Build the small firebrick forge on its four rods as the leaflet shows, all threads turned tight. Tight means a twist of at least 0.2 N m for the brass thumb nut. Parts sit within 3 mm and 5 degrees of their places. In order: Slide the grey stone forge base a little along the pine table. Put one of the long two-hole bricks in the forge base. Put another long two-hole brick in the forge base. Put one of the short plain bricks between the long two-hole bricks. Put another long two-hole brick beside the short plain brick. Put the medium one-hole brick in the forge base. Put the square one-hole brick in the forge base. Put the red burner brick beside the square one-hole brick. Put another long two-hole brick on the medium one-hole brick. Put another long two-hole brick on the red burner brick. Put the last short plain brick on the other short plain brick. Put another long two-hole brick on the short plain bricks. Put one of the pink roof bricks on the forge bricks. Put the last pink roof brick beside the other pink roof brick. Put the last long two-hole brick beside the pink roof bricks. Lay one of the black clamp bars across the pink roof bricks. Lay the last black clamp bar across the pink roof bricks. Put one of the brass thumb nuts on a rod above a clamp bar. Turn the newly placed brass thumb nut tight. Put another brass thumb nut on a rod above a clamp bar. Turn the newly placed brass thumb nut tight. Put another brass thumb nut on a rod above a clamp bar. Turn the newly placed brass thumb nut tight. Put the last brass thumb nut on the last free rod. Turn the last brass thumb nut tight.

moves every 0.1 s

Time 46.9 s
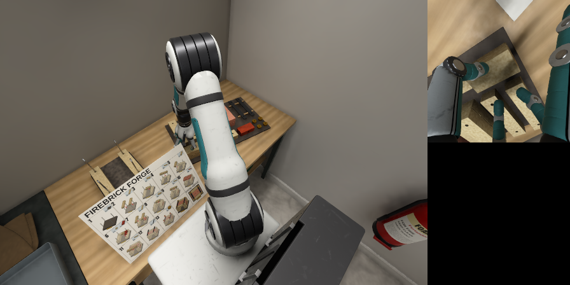C552 R467695402500600500447500585058t500463647i610464631m522530646r478530647l388463629e488551344

R514505498500508500500
hold
hold
hold
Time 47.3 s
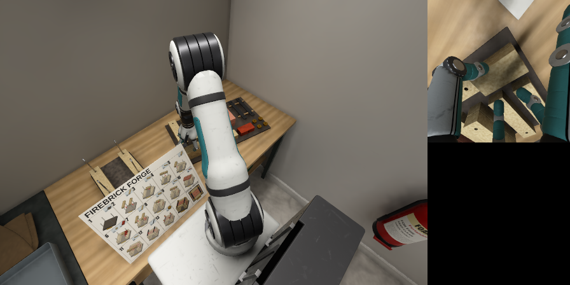C552 R469696401500600500451500587058t500463647i610464631m522530646r478530647l388463629e490552344

hold
hold
R500499499
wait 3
R501509499
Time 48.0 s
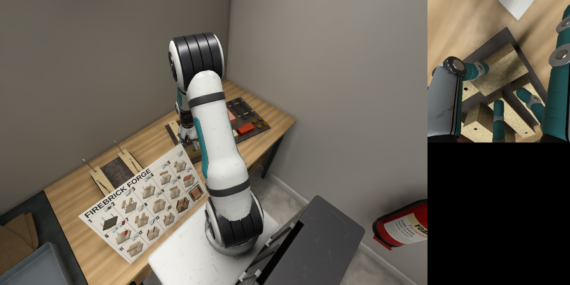C552 R469697401500600500451500587058t500463647i610464631m522530646r478530647l388463629e489552344

R501519499500501500500
R500521499
R500517499
R501510499
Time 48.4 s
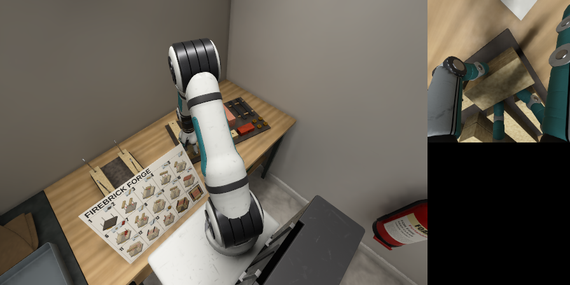C552 R469705401500600500452500587058t500463647i610464631m522530646r478530647l388463629e488556349

hold
hold
hold
Rt500504500i503499498m498498501r502496500
Rt500506500m498496501r503495500
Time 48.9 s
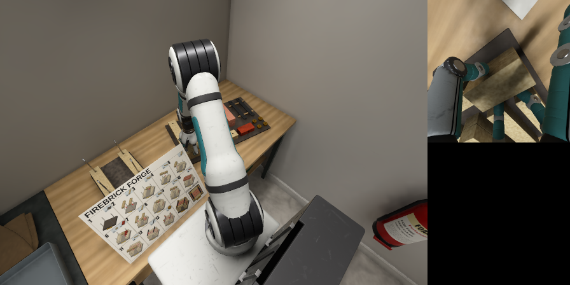C552 R469705401500600500452500588055t500465647i611464631m521529647r479529647l388463629e488557349

Rt500506500m497496500r503495500
Rt500501500m496495500r501499500
Rt500508497i500501500m496494497r504494497l500500501
Rt500520490i496501504m490485492r511485492l503501503
Rt500530484i494502505m485478487r516478487l506502505
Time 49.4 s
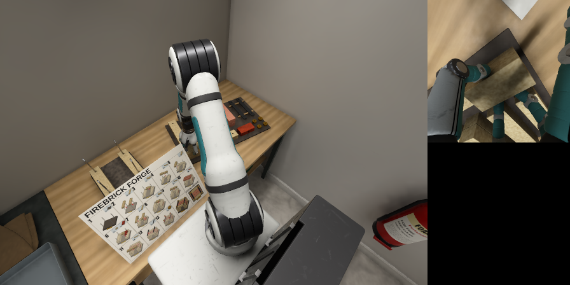C552 R469705401500600500452500588049t500468647i612464630m519527647r481527647l388463630e488557349

Rt500530483i494502505r515478487l506502505
Rt500531482i494502505m485477486r515477486l506502505
Ri494502505r514476486l506502505
Ri494502504m486476486l506502505
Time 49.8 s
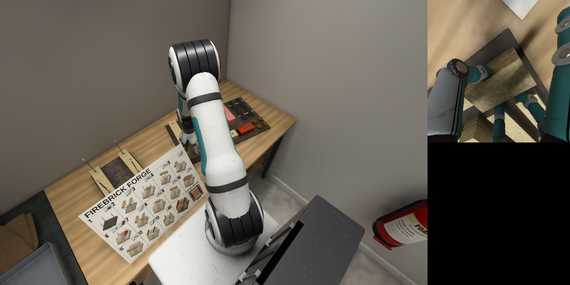C552 R469706401500600500452500588047t500469646i605466636m518527646r482527646l395466636e488557349

Rt500531482i494502504r514475486l506502504
Ri494502504l506502504
Ri510497492l493498494
Ri510497492
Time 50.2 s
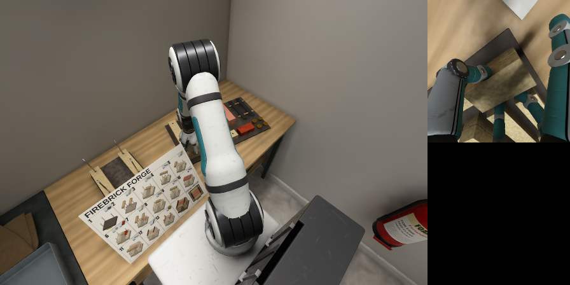C552 R469706401500600500452500588047t500469646i599468640m518527646r482526646l401468640e488557349

Rl490497492
Ri506498494l493498493
hold
hold
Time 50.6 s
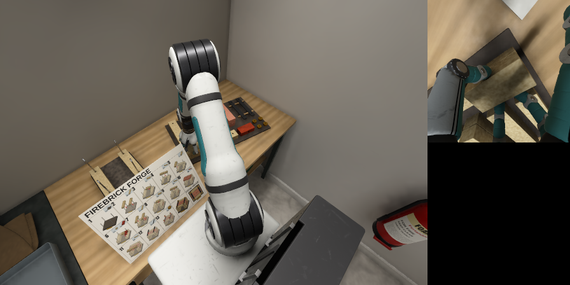C552 R469705401500600500452500588047t500469646i610464630m518527646r482526646l390464630e488557349

hold
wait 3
R500485499
R500469499
R499455499
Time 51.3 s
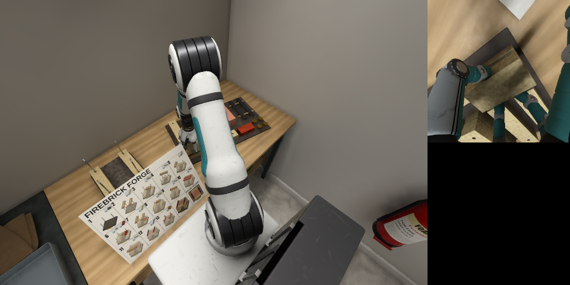C552 R469700401500600500452500588047t500469646i610464630m518527646r482526646l391465631e489553346

R497449498
R489448497500499500500
R479453496500498500500
R467463494500497500500
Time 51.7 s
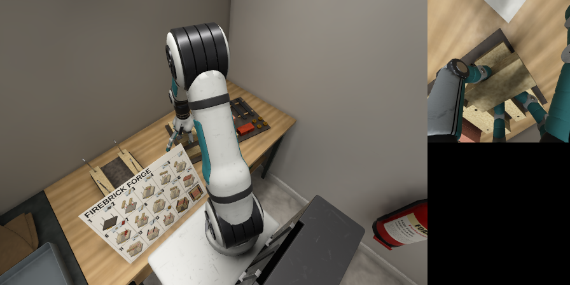C552 R464679400500600500450499587047t500469646i610464630m518527646r482526646l391465631e491543334

R457473492499497500500
R451482490499496500500
R449488489500496500500
R449492489500496500500
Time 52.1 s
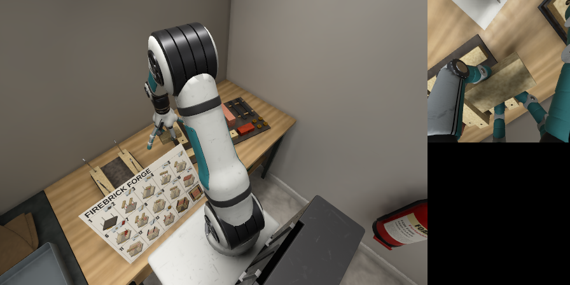C552 R444670396500600500446500584047t500469646i610464630m518527646r482526646l391465631e484542329

R449492489500496500500
R449492490500496501500
R449492489500496501500
R449492489500496501500
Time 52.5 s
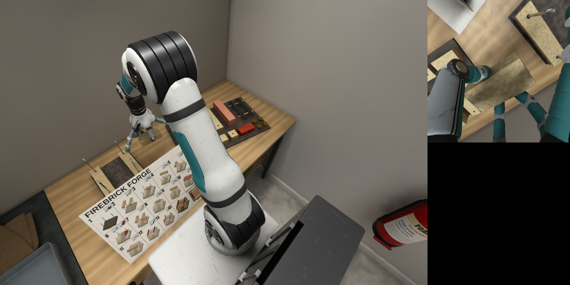C552 R421667392501600500441500581047t500469646i610464630m518527646r482526646l391465631e475546328

R449491490500496501500
R450491490500496501500
R450492490500496500500
R449492490500496500500
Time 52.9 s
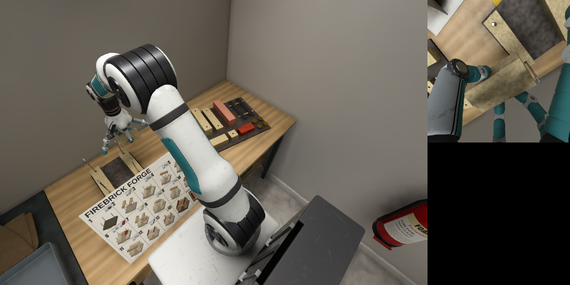C552 R399664388501600500436500577047t500469646i610464630m518527646r482526646l391465631e465552328

R449492490500496501500
R450495490500496501500
R451500490500497501500
R456513491500497501500
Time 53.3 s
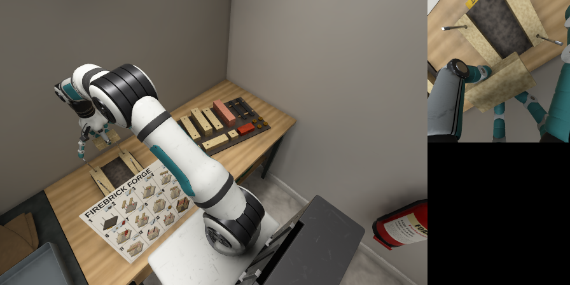C552 R377663384501600500432500574047t500469646i610464630m518527646r482526646l391465631e453562328

R463527492500497501500
R477541495
R490549498500499501500
R499552500
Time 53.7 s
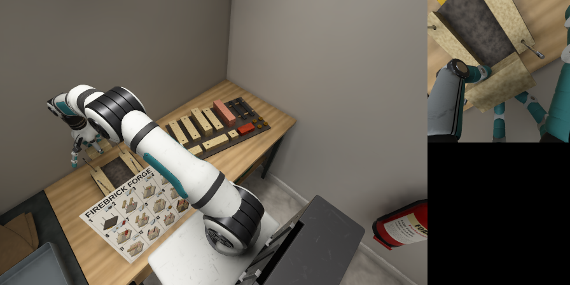C552 R366676381501600500430500572047t500469646i610464630m518527646r482526646l391465631e444576330

R502550500
R502541500
R502530500
R502515500
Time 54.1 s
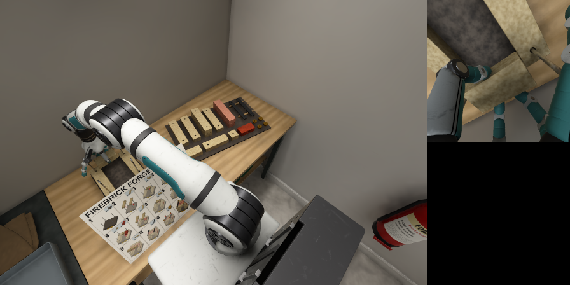C552 R366697381500600500430500571047t500469646i610464630m518527646r482526646l391465631e441585332

hold
R501498500500500500500
hold
hold
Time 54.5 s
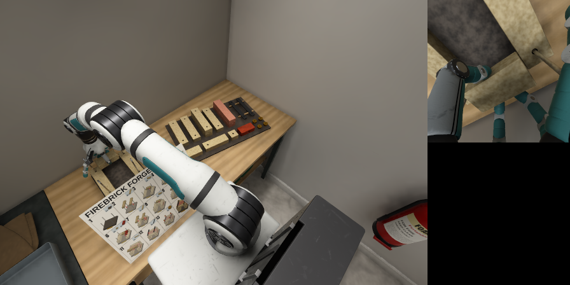C552 R365699381500600500430500571047t500469646i610464630m518527646r482526646l391465631e440586333

hold
hold
R503498500
hold
hold
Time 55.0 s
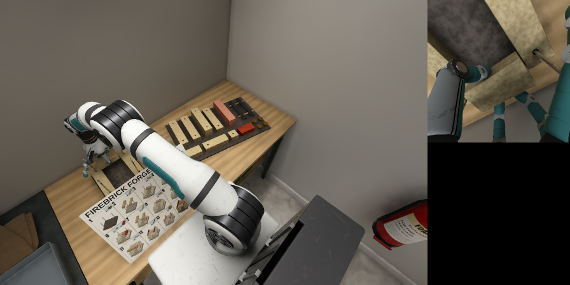C552 R366699381500600500430500571047t500469646i610464630m518527646r482526646l391465631e441586333

hold
R501501500
R502505501500499500500
R502509501
R502511500
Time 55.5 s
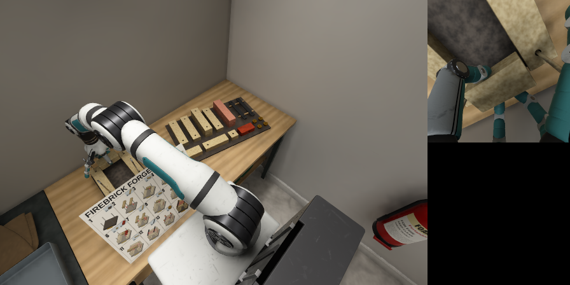C552 R366701382500600500429500571047t500469646i610464630m518527646r482526646l391465631e440588333

R501512499
R501513500
R501514500
R502513500
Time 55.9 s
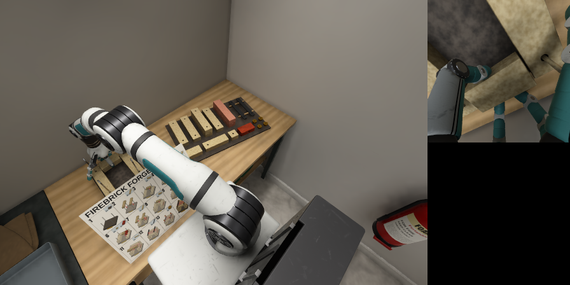C552 R366707382500600500429500571047t500469646i610464630m518527646r482526646l391465631e439592334

R502507500
R502501500
hold
hold
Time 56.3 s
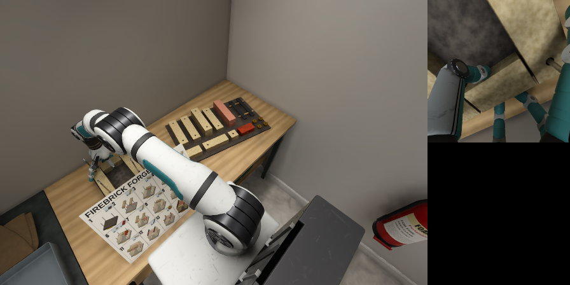C552 R366710382500600500429500571047t500469646i610464630m518527646r482527646l390464630e439593334

R501499500t500524488m489481491r511481491l498499499
Rt500509497i501500500m496493498r504493498l499500500
Rt500499500i500499500m500501500r500500501l501500500
Ri499500500r500501500l502501501
Rt500500499m500500499r500500499
Rt500500499m501500499r499500499
Rt500498500m502502500r498502500
Rt500498500m502502500r498502500
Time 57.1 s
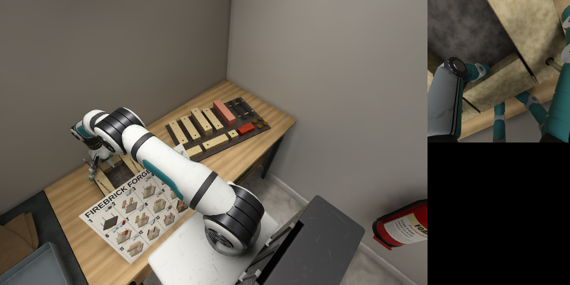C552 R366710382500600500429500571055t500465646i608465632m520530646r480529646l391465631e439594334

hold
Ri503499498l498499499
Rt500499500i504499498m501500500r499500500l497499499
Ri501500500
Ri500500501r499500500
R501496500i501500500m501500500l499500499
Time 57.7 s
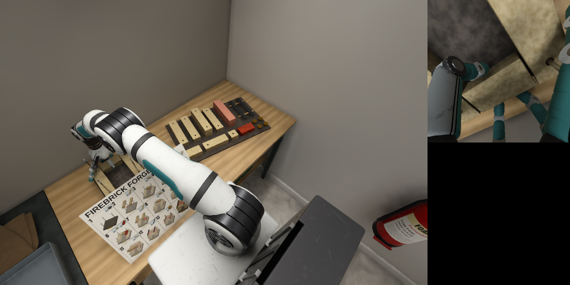C552 R366710382500600500429500571057t500464646i611464630m521530646r479530646l388464630e439594334

R501483500
R501468500i501500499
R501453500
R502445500
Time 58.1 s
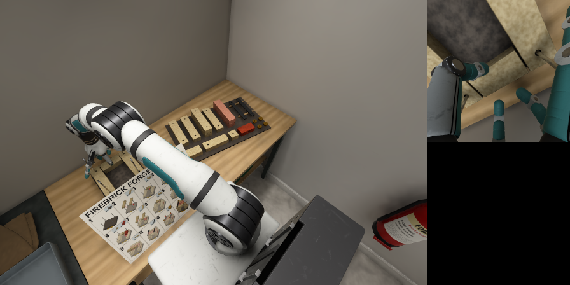C552 R366698382500600500429500571057t500464646i612464630m521530646r479530646l387464629e441586333

R502441500
R504443501500499500500
R511447507500495500500
R521453514500491500500
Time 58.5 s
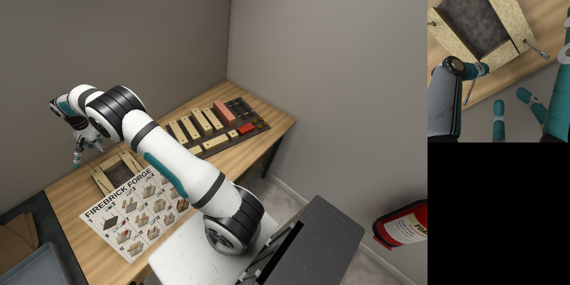C552 R367677382500600500428499570057t500464646i612464629m522530646r479530646l387464629e446572330

R534471522499485500500
R543491528499481500500
R547506531500479499500
R547512531500479499500
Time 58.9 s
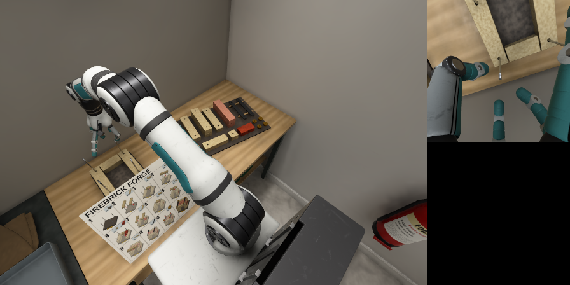C552 R383668394500600500412500548058t500464646i612464629m522530646r479530646l387464629e455564334

R547514531500479500500
R547515531500479500500
R547515531500479500500
R546515530500479500500
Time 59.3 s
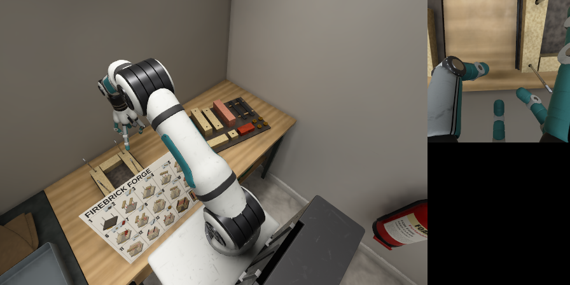C552 R403675407500600499402500518058t500464646i612464629m522530646r479530646l387464629e463563340

R546514530501479500500
R547514530501478500500
R547515531500478500500
R546515531500479500500
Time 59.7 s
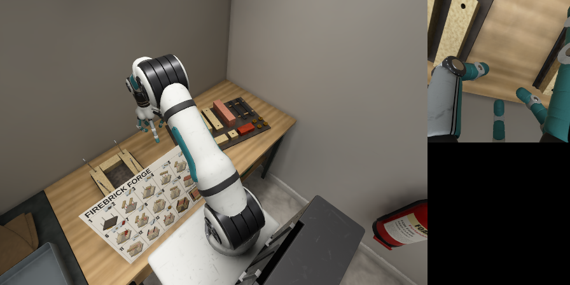C552 R423682420500600499401500486058t500464646i612464629m522530646r479530646l387464629e470565348

R545516530501479500500
R544520528501480499500
R538529524500483499500
R529537519500487500500
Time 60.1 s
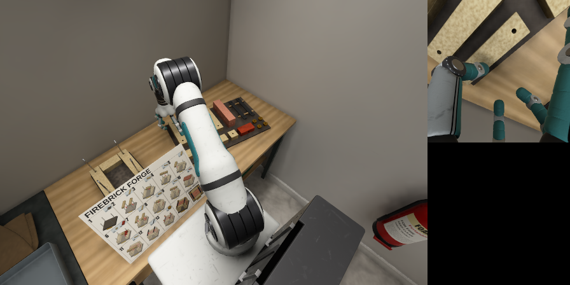C552 R440691432500600499409500459058t500464646i612464629m522530646r479530646l387464629e477572356

R518538511501492500500
R508531504501496500500
R503517500
hold
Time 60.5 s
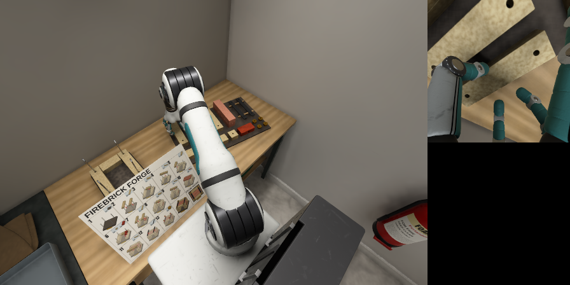C552 R445704435500600499413500451058t500464646i612464629m522530646r479530646l387464629e478580361

hold
hold
hold
R500499500
R500504500
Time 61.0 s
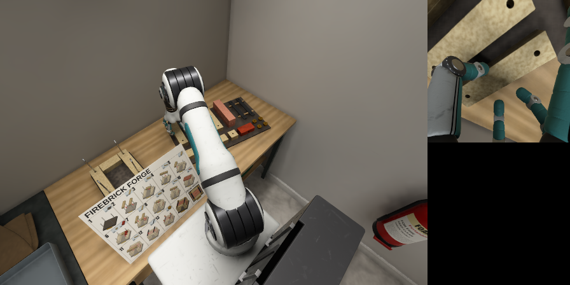C552 R445704435500600500413500451058t500464646i612464629m522530646r479530646l387464629e478580361

R500513499
R500520499
R500520499
R500513499
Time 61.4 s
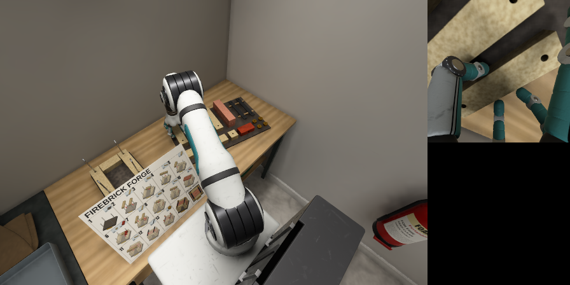C552 R445712435500600500413500451058t500464646i612464629m522530646r479530646l387464629e477585363

R500505499
hold
R501499499
hold
Rt500503500m499498500r502497500
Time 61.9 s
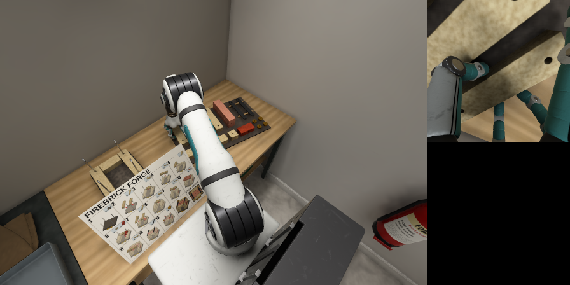C552 R445713435500600500413500451057t500464646i612464629m522530646r479530646l387464629e477586363

Rt500504500m498497500r502496500
Rt500504500m498497500r502496500
Rt500504500m498497500r499500500
Rt500501500m500499500r501499500
Rt500513495i498501502m494491496r507490495l503500502
Rt500524487i495501504m487482490r515480489l504501504
